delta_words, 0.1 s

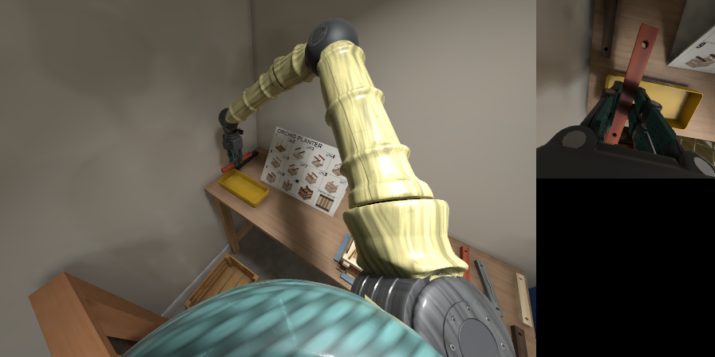R -163 641 748, 0 100 1, 74 1 -67, 21. Base. Head -27 46. Camera 783, 0 72 69, 100 0 0

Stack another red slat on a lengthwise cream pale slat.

R left 21 up 18 near 57 tipnear 1 ccw 7 close 21 B500500500
